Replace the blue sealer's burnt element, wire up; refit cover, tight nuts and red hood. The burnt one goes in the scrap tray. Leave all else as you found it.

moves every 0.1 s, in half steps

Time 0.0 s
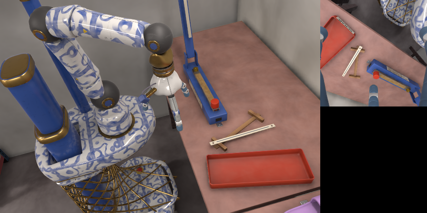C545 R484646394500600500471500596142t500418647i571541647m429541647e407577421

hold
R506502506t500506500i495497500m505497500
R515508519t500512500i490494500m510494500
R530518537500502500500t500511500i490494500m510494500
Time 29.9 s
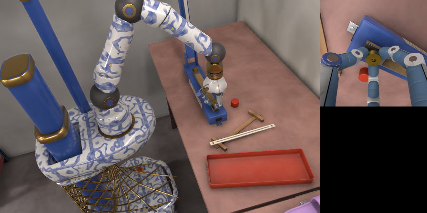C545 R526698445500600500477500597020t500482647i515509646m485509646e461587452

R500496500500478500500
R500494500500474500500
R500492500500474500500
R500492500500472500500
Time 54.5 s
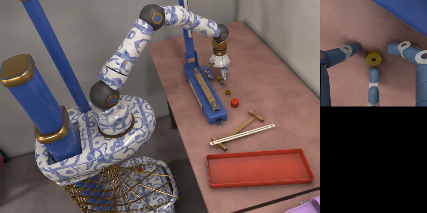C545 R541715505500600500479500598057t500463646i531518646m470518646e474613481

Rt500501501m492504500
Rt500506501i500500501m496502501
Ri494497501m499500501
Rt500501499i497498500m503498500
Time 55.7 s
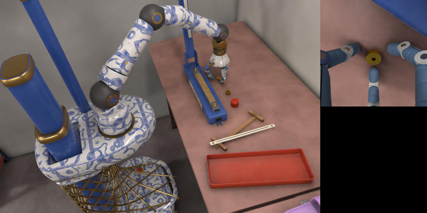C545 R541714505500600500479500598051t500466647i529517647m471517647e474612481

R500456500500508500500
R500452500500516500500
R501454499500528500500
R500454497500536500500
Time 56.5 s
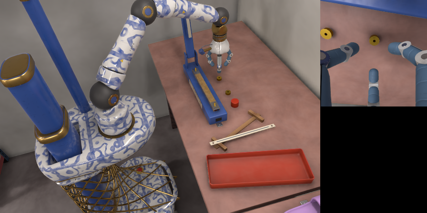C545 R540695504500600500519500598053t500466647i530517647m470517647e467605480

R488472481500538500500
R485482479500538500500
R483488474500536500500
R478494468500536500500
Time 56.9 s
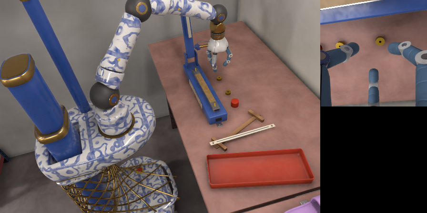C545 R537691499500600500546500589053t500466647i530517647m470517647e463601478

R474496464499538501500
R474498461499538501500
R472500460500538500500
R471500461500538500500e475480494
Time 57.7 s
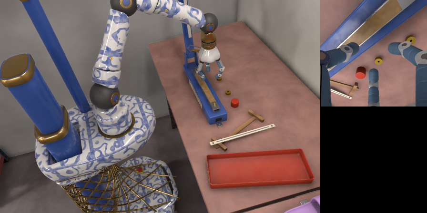C545 R525690483500600500587499550053t500466647i530517647m470517647e453592474

R478506468499536501500
R483512477499534501500
R489518486500530500500
R494524491500524500500
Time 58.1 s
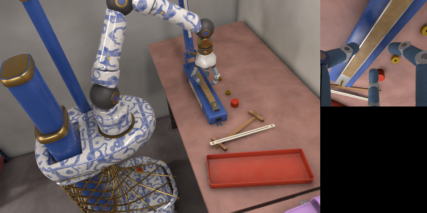C545 R522693478500600500596500527053t500466647i530517647m470517647e450590473

R499518496499514501500
hold
hold
hold
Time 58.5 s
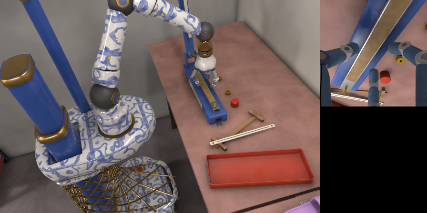C545 R521695477500600500598500521053t500466647i530517647m470517647e451591475

R500508500
R500516500
R500524500
R500528500
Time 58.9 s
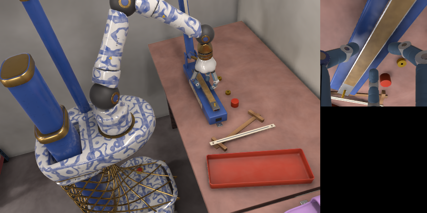C545 R521699477500600500598500521053t500466647i530517647m470517647e452592476

R500526500501500499500
R500520500
R500510500
hold
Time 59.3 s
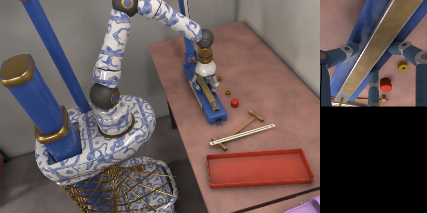C545 R521703477500600500598500521053t500466647i530517647m470517647e454594476

hold
Rt500503500i497498500m503498500
Rt500505500i495497500m505497500
Rt500505500
Rt500505500i495497500m505497500
Rt500503499i497498499m504498499
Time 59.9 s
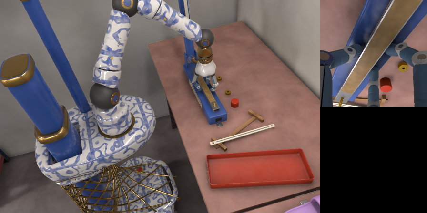C545 R521702477500600500598500521042t500471647i525514647m475515647e454594476

Rt500505499i494497498m506496498
Ri495497498
Rt500505498i495496498m505496498
hold
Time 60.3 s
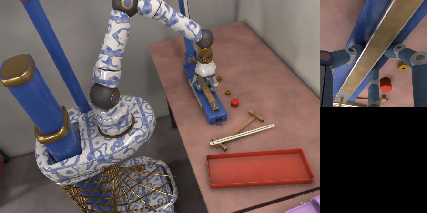C545 R521702477500600500598500521037t500472647i522513646m478513646e454594476

Rt500505498i497496499m503497499
Rt500505499i496497499m504497499
hold
R500492500
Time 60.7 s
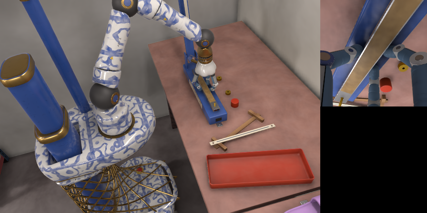C545 R521703477500600500598500521036t500472647i521513646m479513646e454594476

R500482500
R499478499
R499476499
R500476500
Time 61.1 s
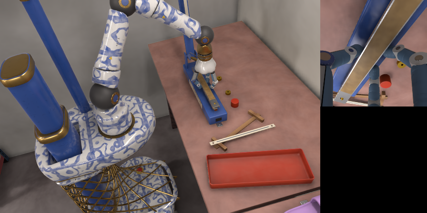C545 R521698477500600500598499521035t500472647i520513646m480513646e452592475

R500474500
R500470500e489494500
R500468500
R500480500
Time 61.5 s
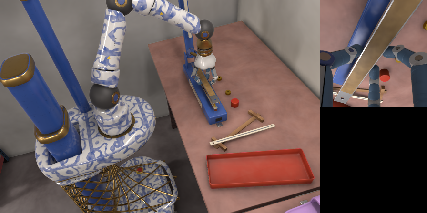C545 R521692477500600500598500521035t500472647i520513646m480513646e450590474

hold
hold
hold
R487498496
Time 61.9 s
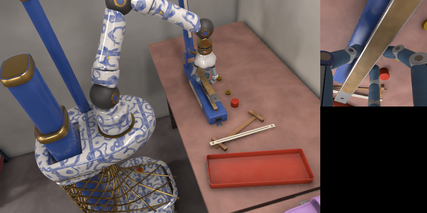C545 R521692477500600500598500521035t500472647i520513646m480513646e450590474

R472498491
R449496485
R434498480
R420504475
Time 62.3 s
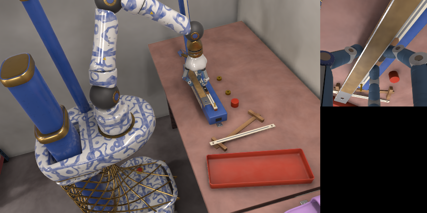C545 R510691474501600501598499521035t500472647i520513646m480513646e443585468

R417518474
R437546480
R461572488
R483582494
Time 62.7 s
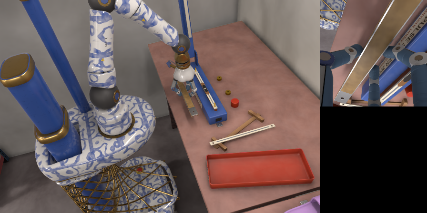C545 R498703470501600500598499521035t500472647i520513646m480513646e439582464

R494576497499502501500e540532547
R499556499e533528537
R500538500m502496498
R500524500
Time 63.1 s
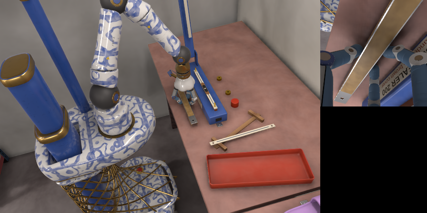C545 R497714470500600500598500520035t500472647i520513646m480513646e446588472

R500518500
hold
R500504500
hold
Rm503497499
R500500500500500500500
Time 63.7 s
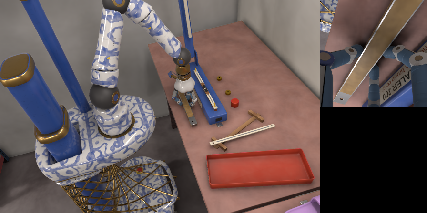C545 R497715470499600500598501520035t500473646i520514646m480513646e447589473

hold
hold
hold
R500500500500500500500
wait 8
Rt500502499i499498499m502498499
Rt500501500i500499500m500499500
Rt500499500i501500500m499500500
Rt500498500i502501500m498501500
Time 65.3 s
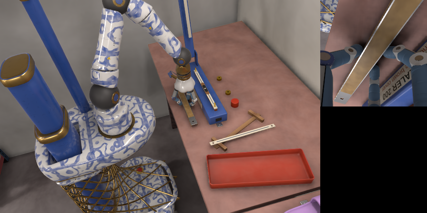C545 R497715470499600500598501520036t500472647i520514646m479514646e447589473

Rt500498500i502501500m498501500
Rt500497500i503502500m497501500
Rt500494500i508504500m493503500
Rt500493500i508503501m492503501
